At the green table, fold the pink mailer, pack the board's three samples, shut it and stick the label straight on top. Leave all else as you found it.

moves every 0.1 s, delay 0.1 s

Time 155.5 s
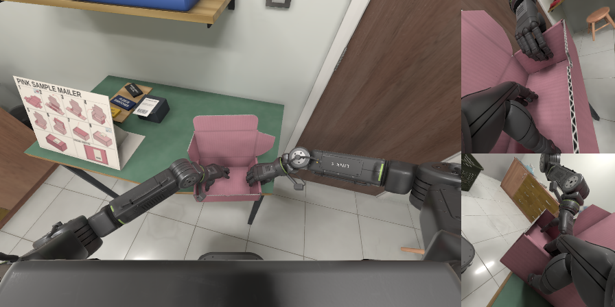C556 R528656318482598500402482497018t513528603i517558606m504559606r490559602l477557592e609581281 L491660322501600502419502441081t512510603i518412605m503409604r489410602l476412586e414610262 E500556

R502498500500501504500
Rt503527487i500478492r500496499l501497499
R502497500500501502500
hold
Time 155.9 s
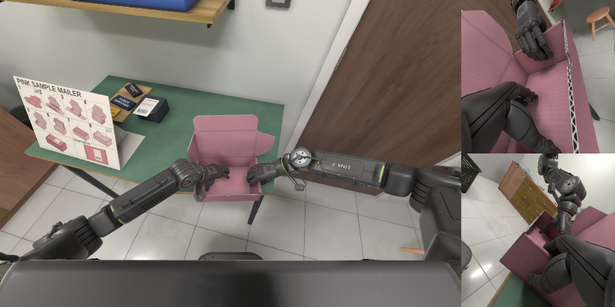C556 R528656318479598500402479497018t513528603i519558606m503559606r490559602l477557592e609582280 L491660322501600502419502441081t512510603i518412605m503409604r489410602l476412586e414610262 E500556

R502497500500500501500
hold
hold
hold
R502498500500500502500
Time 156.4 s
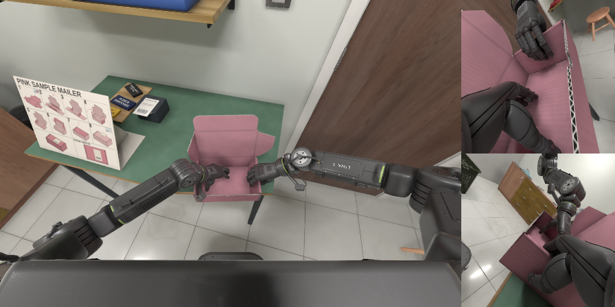C556 R528655318478598499402478497018t513528603i519558606m503559606r489559602l477557592e609582279 L491660322501600501419502441081t512510603i518412605m503409604r489410602l476412586e414610262 E500556

R502497500500500504500
R502497500500500505500m501487494l500498500
R502497500500501505500
hold
